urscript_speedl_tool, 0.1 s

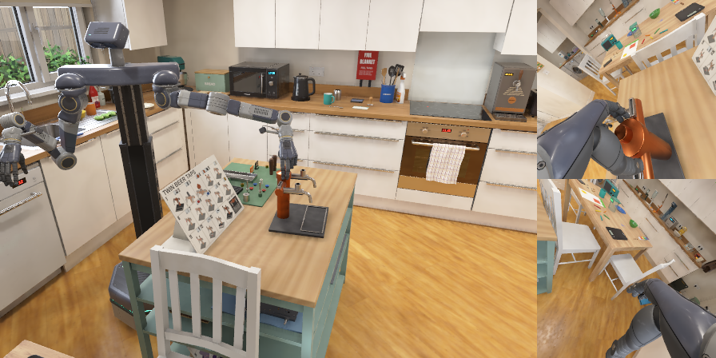R -1032 621 1380, 0 100 0, 20 0 -98, 96, tips 15 -12 123, 21 106 124, 4 106 125, -13 107 122, -28 104 102. L 65 644 1468, 0 100 -1, -9 1 100, 74, tips 15 -2 124, 24 -91 126, 6 -91 126, -10 -41 61, -22 -41 55. Base. Camera 877, 0 42 91, 100 0 0

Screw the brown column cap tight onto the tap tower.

speedl(in_tool([0.000, 0.000, 0.000, 0.00, 0.00, 0.00]), a=5) # right
rq_move(0) # right
set_thumb([0.000, 0.000, 0.000]) # right
set_index([0.000, 0.000, 0.000]) # right
set_middle([0.000, 0.000, 0.000]) # right
set_ring([0.000, 0.000, 0.000]) # right
set_little([0.000, 0.000, 0.000]) # right
speedl(in_tool([0.004, 0.001, -0.004, -0.05, 0.00, 0.00]), a=5) # left
rq_move(59) # left
set_thumb([-0.004, -0.011, 0.000]) # left
set_index([0.000, 0.000, 0.000]) # left
set_middle([0.000, 0.000, 0.000]) # left
set_ring([0.000, 0.000, 0.009]) # left
set_little([0.005, 0.009, 0.012]) # left
set_base([0.000, 0.000, 0.00])
